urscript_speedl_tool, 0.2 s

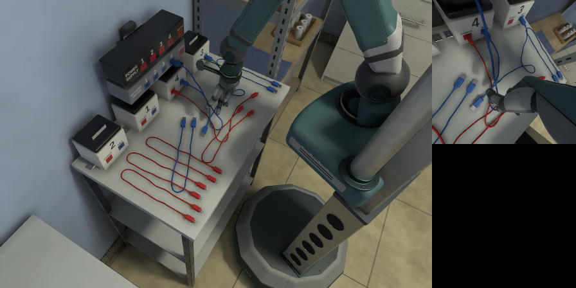R 49 761 644, -17 80 -58, 23 60 77, 0, tips 59 54 110, 20 45 119, 5 40 64. Base. Camera 841, 4 82 56, 100 -5 0

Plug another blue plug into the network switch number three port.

speedl(in_tool([0.030, 0.068, 0.094, 0.00, 0.29, 0.41]), a=5)
rq_move(255)
set_thumb([0.000, 0.000, 0.000])
set_index([0.000, 0.000, 0.000])
set_middle([0.000, 0.000, 0.000])
set_base([0.000, 0.000, 0.00])
